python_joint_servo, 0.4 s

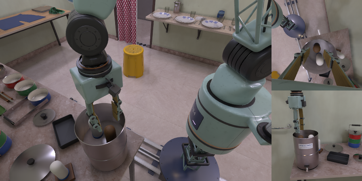R joints -15 26 131 0 23 67, 562 145 329, 0 0 -100, 79 62 0, 66. Torso joints 267. Camera 457 473 799, -1 -72 -69, -100 1 0
arm.servo_j([-0.264, 0.450, 2.285, 0.006, 0.405, 1.162])
arm.gripper.move(0.066)
torso.move(0.267)

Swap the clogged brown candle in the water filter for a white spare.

arm.servo_j([-0.264, 0.520, 2.306, 0.007, 0.313, 1.161])
arm.gripper.move(0.059)
